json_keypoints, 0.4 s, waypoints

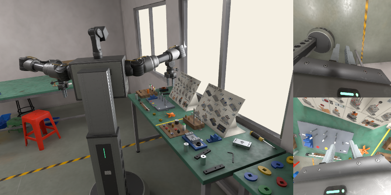R 498 -534 211, -1 0 -100, -69 -72 0, 46. L 363 428 217, 0 0 -100, 100 1 0, 18. Base. Camera -1339 -357 810, 93 3 -36, 1 -100 -7
{"right": {"points": [498.2, -534.4, 331.1, 520.3, -510.5, 211.0, 474.7, -557.9, 211.2]}, "left": {"points": [363.0, 427.4, 337.4, 381.3, 427.7, 217.3, 343.7, 427.5, 217.5]}, "base": [0.0, 0.0, 0.000]}

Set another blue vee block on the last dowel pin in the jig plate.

{"right": {"points": [500.0, -530.6, 332.5, 522.2, -506.8, 212.4, 476.6, -554.2, 212.6]}, "left": {"points": [362.0, 430.0, 336.5, 380.4, 430.1, 216.4, 342.8, 429.9, 216.6]}, "base": [3.3, -0.1, -0.044]}
